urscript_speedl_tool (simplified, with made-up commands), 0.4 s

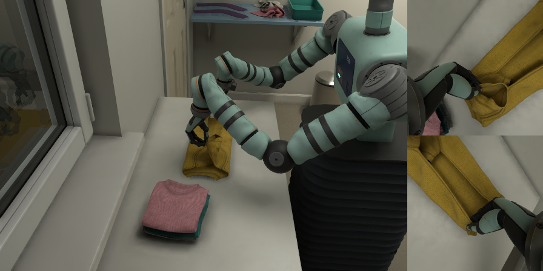R 98 700 1123, 54 84 -4, -83 55 7, 0, tips 12 32 105, 16 42 105, 3 39 106. L 10 671 914, 49 87 -4, 87 -49 -7, 0, tips 13 -37 102, 18 -47 104, 3 -46 103. Base. Camera 1542, 1 58 82, 100 -1 0

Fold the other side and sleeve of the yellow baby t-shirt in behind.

right: speedl(in_tool([0.003, 0.020, 0.000, 0.30, 0.01, -0.01]), a=5)
right: rq_move(255)
right: set_thumb([0.000, 0.000, 0.000])
right: set_index([0.000, 0.000, 0.000])
right: set_middle([0.000, 0.000, 0.000])
left: speedl(in_tool([0.001, -0.039, 0.014, -0.36, 0.00, -0.02]), a=5)
left: rq_move(255)
left: set_thumb([0.000, 0.000, 0.000])
left: set_index([0.000, 0.000, 0.000])
left: set_middle([0.000, 0.000, 0.000])
set_base([0.000, 0.000, 0.000])
